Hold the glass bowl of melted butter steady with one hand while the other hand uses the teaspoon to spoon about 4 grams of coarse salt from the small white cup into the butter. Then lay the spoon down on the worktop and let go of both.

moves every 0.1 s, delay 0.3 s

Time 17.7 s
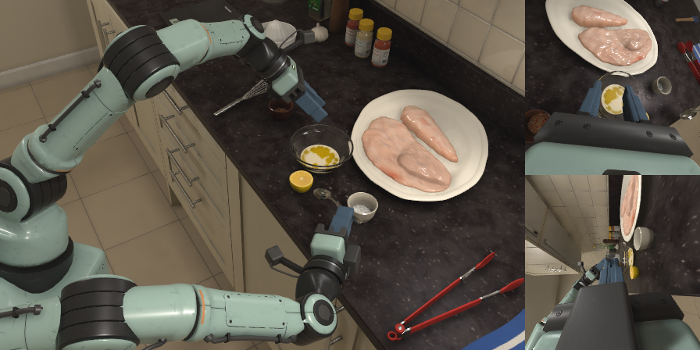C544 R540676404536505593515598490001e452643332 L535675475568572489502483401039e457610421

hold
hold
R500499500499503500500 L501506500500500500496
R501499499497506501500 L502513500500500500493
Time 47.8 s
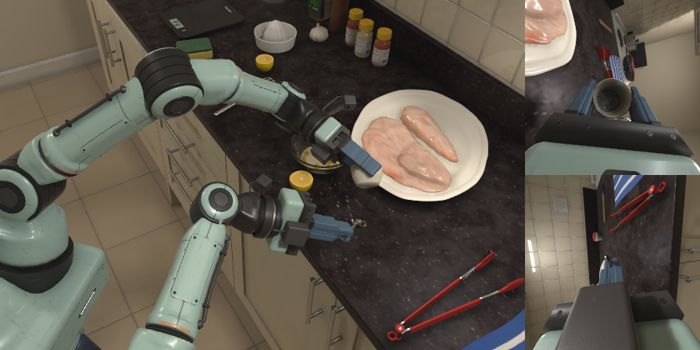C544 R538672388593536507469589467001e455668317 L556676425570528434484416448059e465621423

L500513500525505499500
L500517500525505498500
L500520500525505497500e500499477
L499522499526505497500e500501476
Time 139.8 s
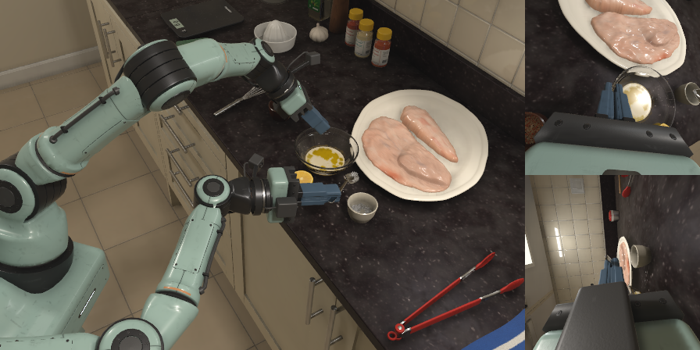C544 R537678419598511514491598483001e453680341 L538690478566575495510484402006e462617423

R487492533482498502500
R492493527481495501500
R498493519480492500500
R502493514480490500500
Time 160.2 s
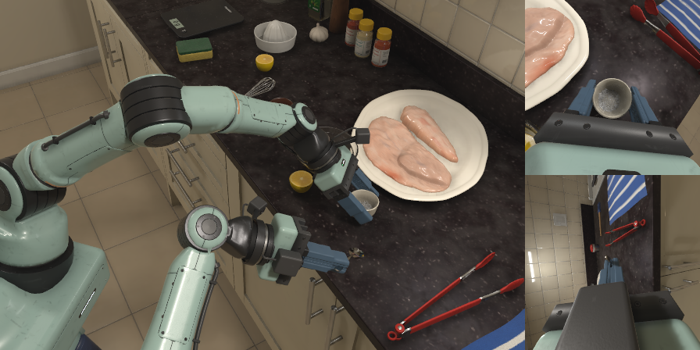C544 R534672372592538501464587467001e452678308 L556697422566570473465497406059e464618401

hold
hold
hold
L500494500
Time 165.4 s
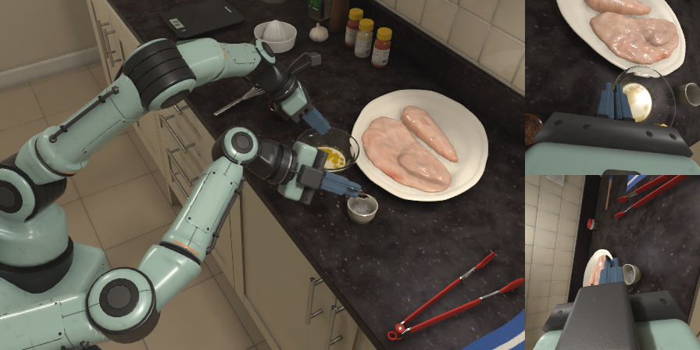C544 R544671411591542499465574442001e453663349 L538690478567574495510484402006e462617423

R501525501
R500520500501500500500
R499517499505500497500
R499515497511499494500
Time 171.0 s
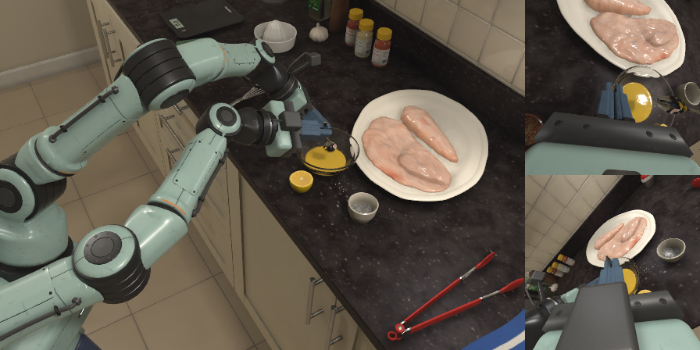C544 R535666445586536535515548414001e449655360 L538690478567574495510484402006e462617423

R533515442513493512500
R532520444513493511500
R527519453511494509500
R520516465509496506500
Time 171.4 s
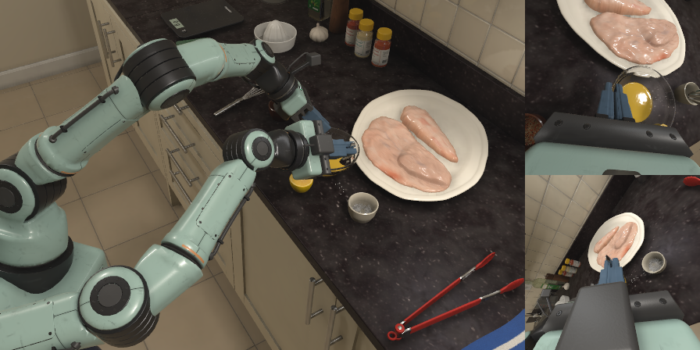C544 R545664428578540547515561423001e454657343 L538690478567574495510484402006e462617423

R512509479505497504500
hold
hold
R500500500500500500500
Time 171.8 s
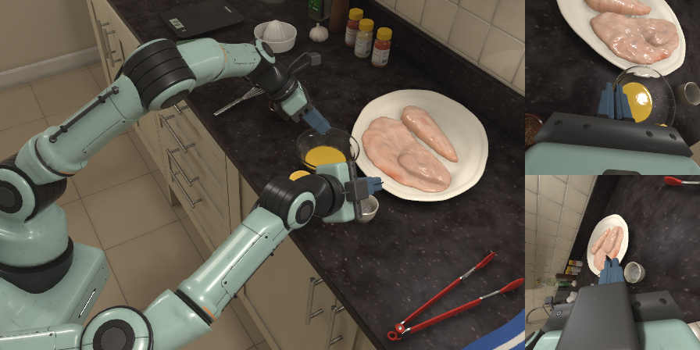C544 R554670412570542558513572432001e456662333 L538690478567574495510484402006e462617423

hold
hold
hold
R500504500499500500500
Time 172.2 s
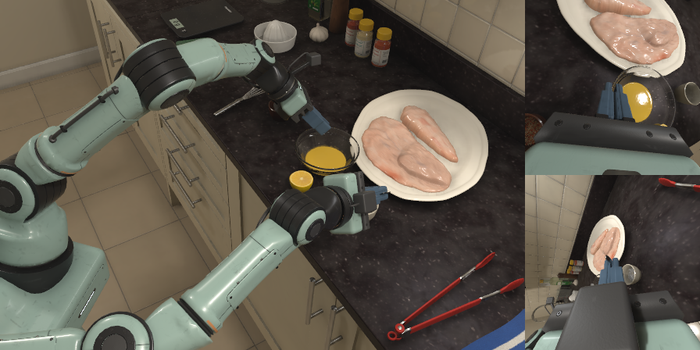C544 R555671410569542559512574434001e456663332 L538690478567574495510484402006e462617423

R500510501498500500500
R500519501497500500500
R500525502496500499500
R500526501496500499500
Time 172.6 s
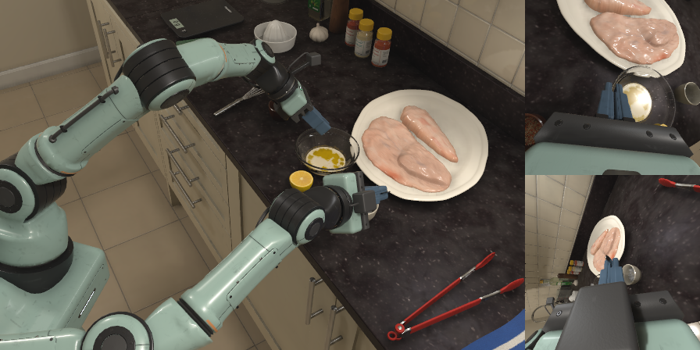C544 R555671410569542559512574434001e456663332 L538690478567574495510484402006e462617423

R500524501
R500521500500500500500
R500518498505500501500
R501515497512500502500
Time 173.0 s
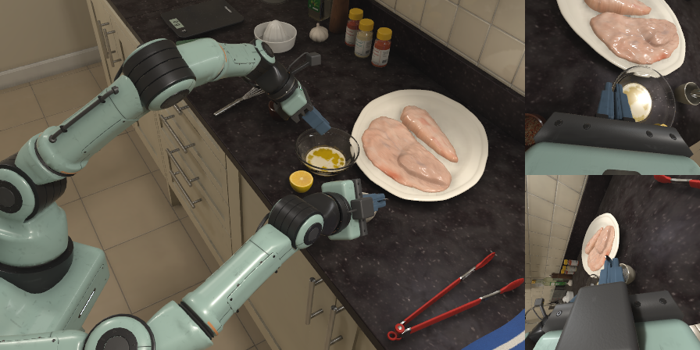C544 R555677410569544557513571431001e456666332 L538690478567574495510484402006e462617423

R501514496518500503500e498529488
R500514499521500504500
R500514499521500504500
R500510501516500503500
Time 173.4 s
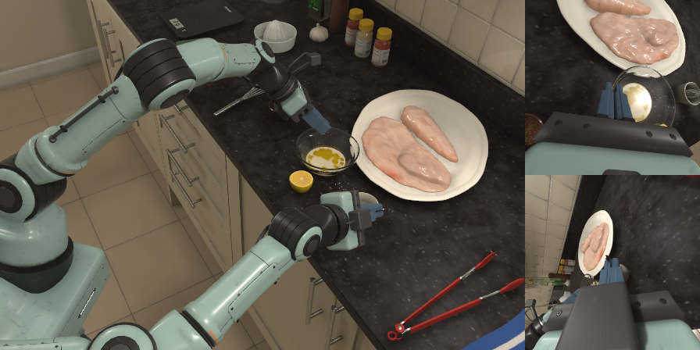C544 R555683410569542559512573433001e456670330 L538690478567574495510484402006e462617423

R500505501510500502500
R500501500508500502500
R500498499510500502500
R500497498513500503500
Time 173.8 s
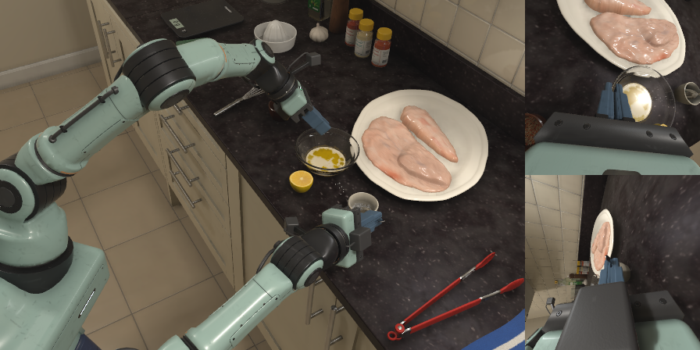C544 R555687410568530567509587451001e454679328 L538690478567574495510484402006e462617423

R500494497516500503500
R501489493518500503500
R502487491517500503500
R502485490514500502500
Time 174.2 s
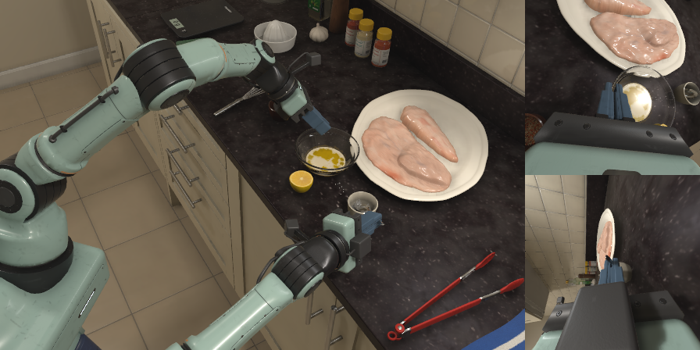C544 R555688410567525570507592461001e454682327 L538690478567574495510484402006e462617423

R502488492509500501500
R501492494
R501495497502500500500
R500498499
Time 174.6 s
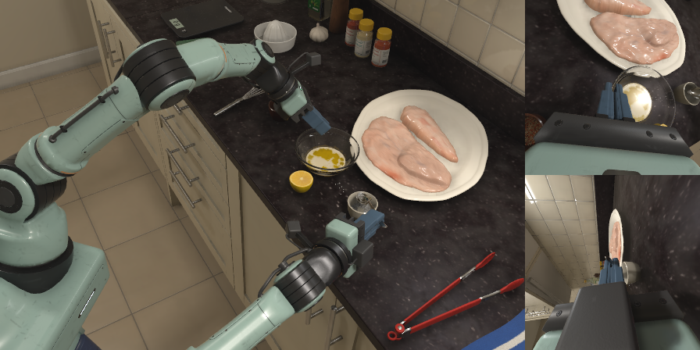C544 R555684407567514573504597478001e453686326 L538690478567574495510484402006e462617423

hold
hold
hold
hold
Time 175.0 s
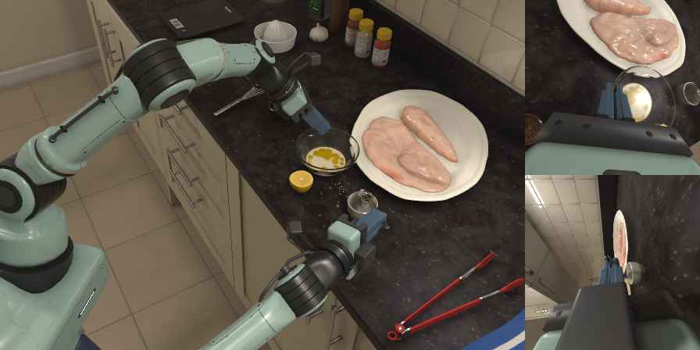C544 R556682406567511574504598482001e453687325 L538690478567574495510484402006e462617423

hold
hold
R496499503500503500500e500501494
R491498508500506500500e499502491
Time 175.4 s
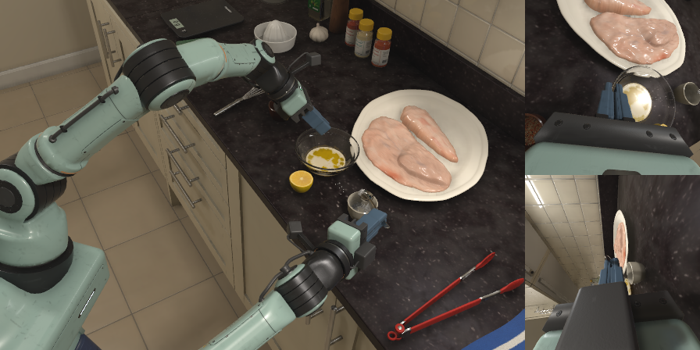C544 R556682406566511574504598482001e453687325 L538690478567574495510484402006e462617423

R485496512500509500500e498508493
R483495515500511500500e495517502
R482493515501512500500
R483492515501513500500
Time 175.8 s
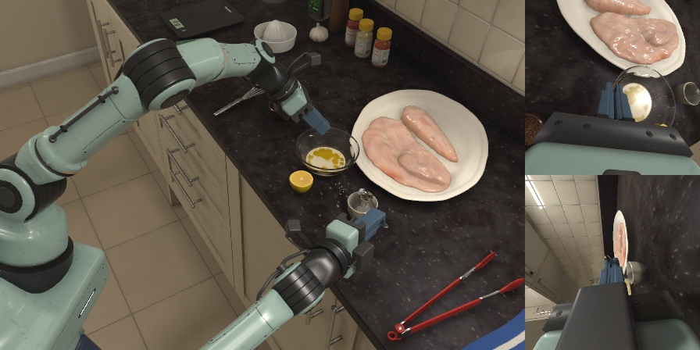C544 R555682407568511572503598482001e453687324 L538690478567574495510484402006e462617423

R480490519500516500500e491525528
R475490526498519499500e493515532
R469488535494521498500e499497535
R467487541490521497500e505478537
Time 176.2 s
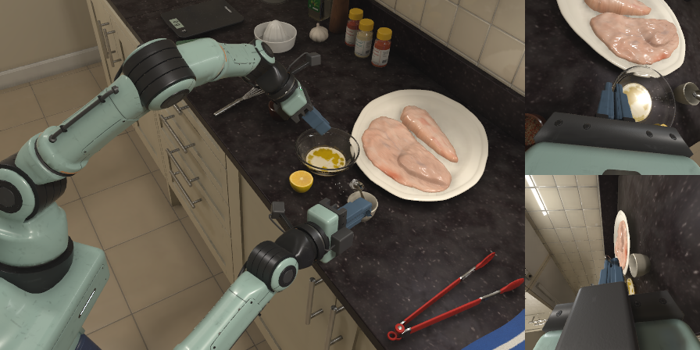C544 R549680412576511564501598481001e451693326 L538690478567574495510484402006e462617423

R468487545486519497500e509460540
R472488544483516497500e508450543
R479490538480510496500e506449537
R486491530479504496500e503456528
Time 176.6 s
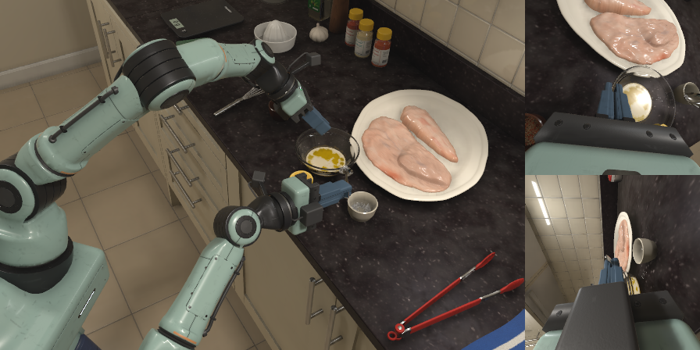C544 R541677422587514547498597476001e450695336 L538690478567574495510484402006e462617423

R493491522478497496500e502465518
R498492518477493496500e501472511
R501494516477490496500e500477507
R501494517477489496500
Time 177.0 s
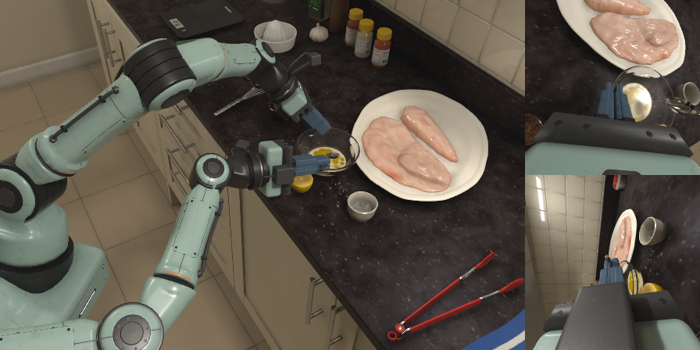C544 R533674434593518531497591458001e452680348 L538690478567574495510484402006e462617423

R501495517477488495500
R500495518477488495500
R500496518477489495500
R500496518477489496500
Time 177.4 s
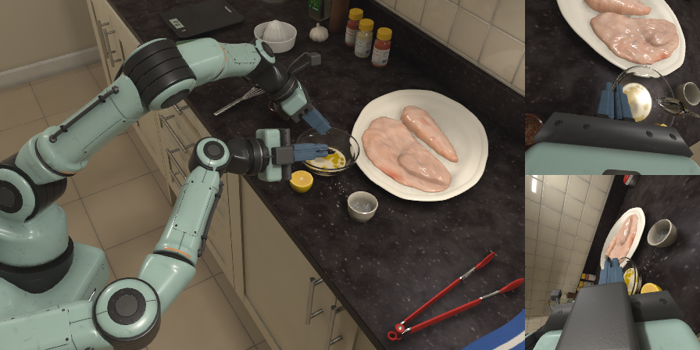C544 R533672440591522534505577437001e452672351 L538690478567574495510484402006e462617423

R500497516480490497500
R501497513483491499500
R503496507489494501500
R505494501494496503500
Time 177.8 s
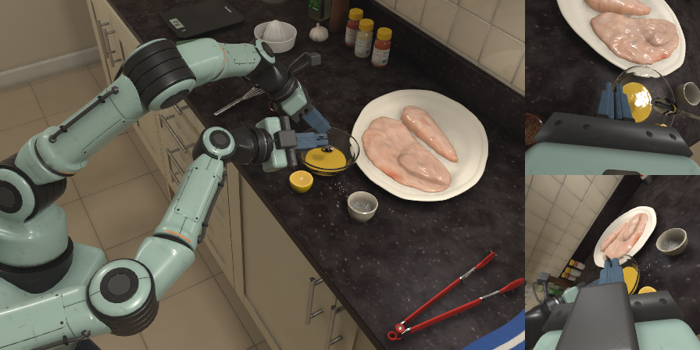C544 R533670446588527539518558421001e451665355 L538690478567574495510484402006e462617423

R508491493502501507500
R511488485509505511500
R513487478515509514500
R514488474517510516500e503497492
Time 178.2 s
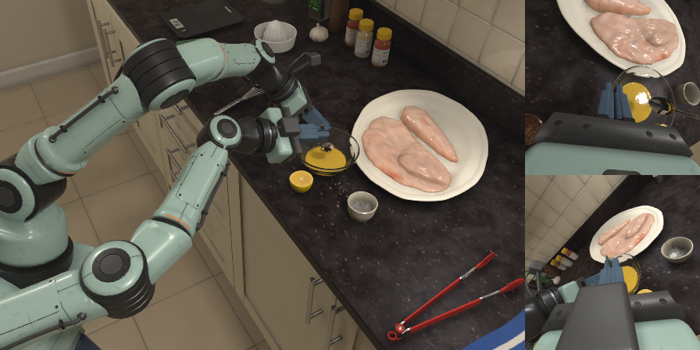C544 R534669449585533542524546414001e450660358 L538690478567574495510484402006e462617423

R515492470518511516500
R517497466518511516500
R518502462517511516500
R519506459517511516500
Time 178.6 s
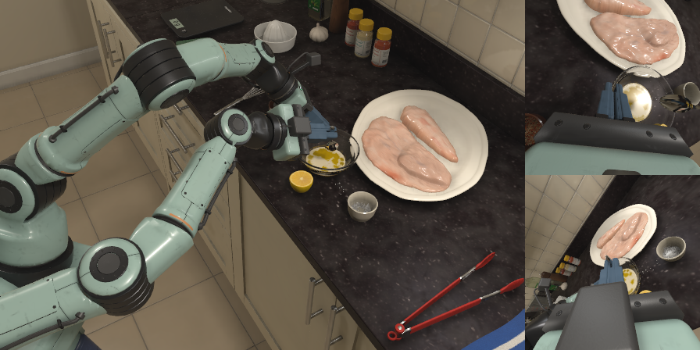C544 R537665443583539540512558420001e450657357 L538690478567574495510484402006e462617423

R519508457517511516500
R518510457518512515500
R517512458518512515500
R517513459518511516500
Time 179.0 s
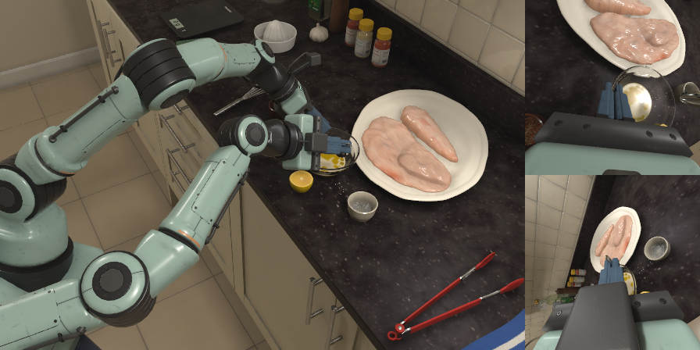C544 R542665432580546539491573432001e452658352 L538690478567574495510484402006e462617423

R516514459517511516500e505511480
R516514459517511516500e504511481
R514515460517511516500e503512482
R514515461518511516500
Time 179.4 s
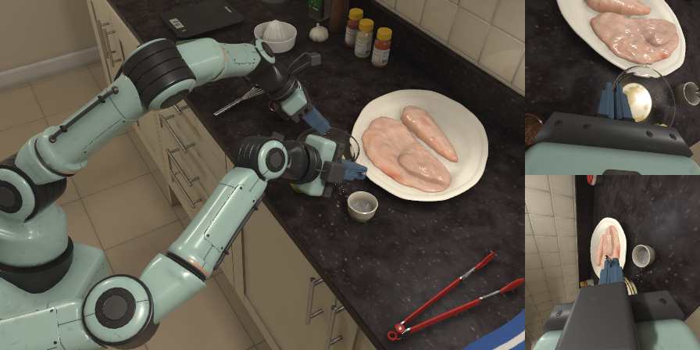C544 R548669419577551538471581450001e454660344 L538690478567574495510484402006e462617423

R513516462518511516500
R512516463518511516500
R511516464517511516500
R510517464517511516500
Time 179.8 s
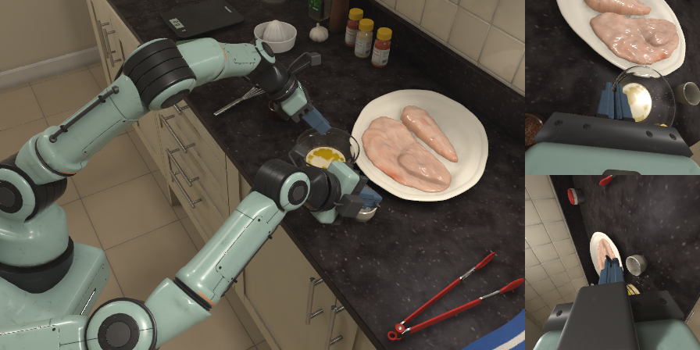C544 R553673406572557540452582470001e455664338 L538690478567574495510484402006e462617423

R507521470517511515500
R504527475518512515500
R500536484518511515500
R497542491517511515500
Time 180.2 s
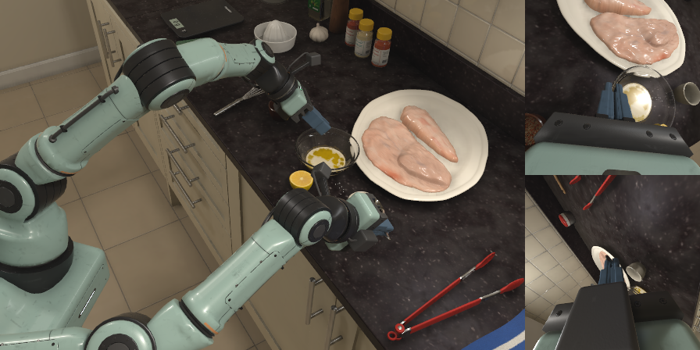C544 R556678395567561543436576492001e456666333 L538690478567574495510484402006e462617423

R495543497515509514500
R495538499511507511500
R497528500507505507500
R498518500
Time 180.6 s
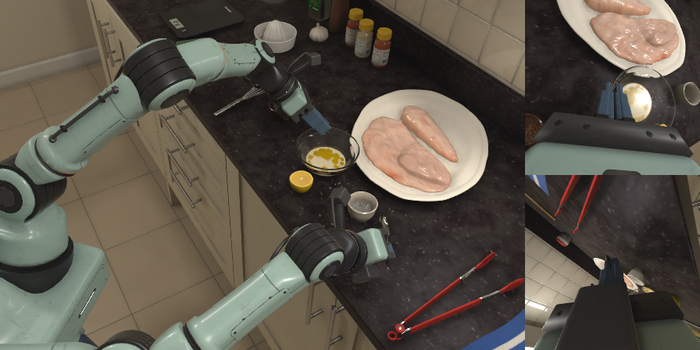C544 R557688388562563547424564515001e455672329 L538690478567574495510484402006e462617423

hold
hold
R500502500
hold
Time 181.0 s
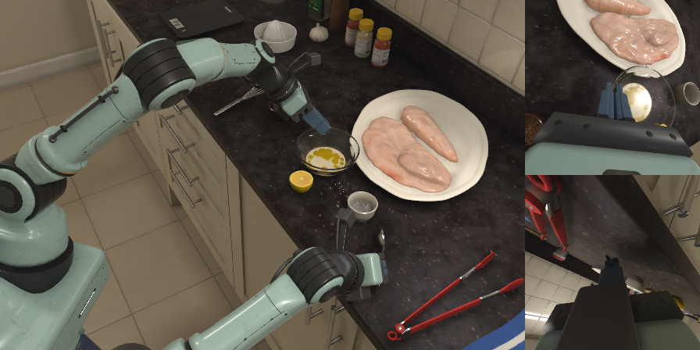C544 R555698388559564549420554526001e455678328 L538690478567574495510484402006e462617423

hold
R500500500
R500500500500500500513 L500500500500500501524
hold
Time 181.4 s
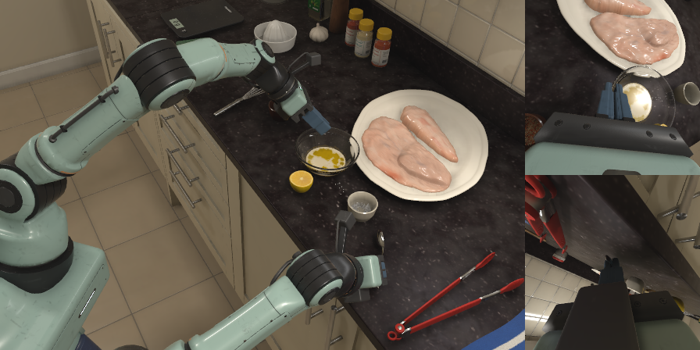C544 R555699388559564549420554526001e455678327 L538690478567574495510484402006e462617423

hold
L500500500500500500500
R499499499500500500511 L500498500500500500506
R498497498e499504498 L499494500
